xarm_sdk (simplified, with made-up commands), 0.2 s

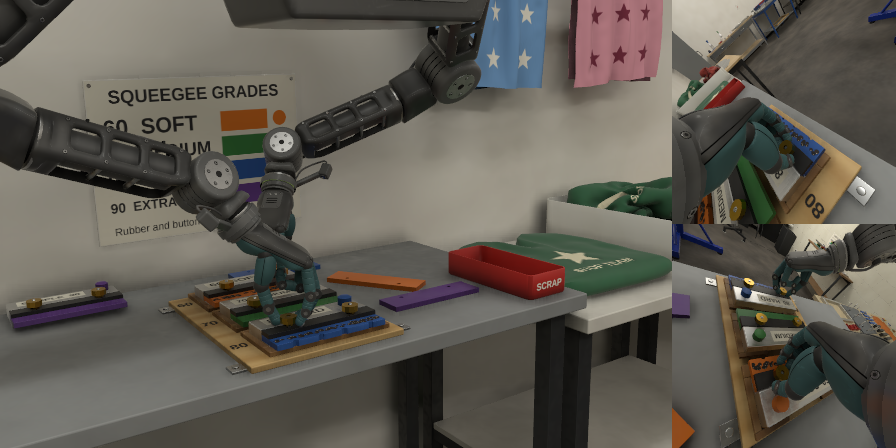R 281 -35 902, 0 -1 -100, -68 73 0, 26, tips 16 26 124, 24 67 125, 6 68 125, -10 43 56. L 61 86 900, -1 1 -100, 44 90 0, 17, tips 14 -31 124, 24 -63 125, 6 -62 125, -10 -40 61. Base. Camera -773 578 1236, 80 -56 -21, -58 -82 -3
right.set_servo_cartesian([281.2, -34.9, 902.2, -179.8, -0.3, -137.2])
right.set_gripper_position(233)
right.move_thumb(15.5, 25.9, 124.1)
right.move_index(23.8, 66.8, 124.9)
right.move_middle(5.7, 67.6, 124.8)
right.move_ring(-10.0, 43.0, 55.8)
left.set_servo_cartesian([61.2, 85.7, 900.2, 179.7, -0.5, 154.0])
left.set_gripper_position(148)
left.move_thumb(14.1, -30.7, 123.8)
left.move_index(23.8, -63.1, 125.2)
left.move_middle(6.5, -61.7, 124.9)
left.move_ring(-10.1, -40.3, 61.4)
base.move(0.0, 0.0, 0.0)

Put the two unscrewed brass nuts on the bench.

right.set_servo_cartesian([280.4, -34.8, 901.5, -179.7, -0.4, -160.2])
right.set_gripper_position(246)
right.move_thumb(15.6, 25.3, 124.1)
right.move_index(23.8, 68.2, 124.9)
right.move_middle(5.7, 68.9, 125.1)
right.move_ring(-10.0, 41.5, 60.9)
left.set_servo_cartesian([60.7, 85.2, 901.2, 180.1, 0.1, 176.9])
left.set_gripper_position(16)
left.move_thumb(17.0, -40.7, 120.8)
left.move_index(22.8, -57.6, 123.7)
left.move_middle(6.3, -57.8, 123.5)
left.move_ring(-10.1, -40.3, 59.8)
base.move(-0.1, -0.1, 0.0)
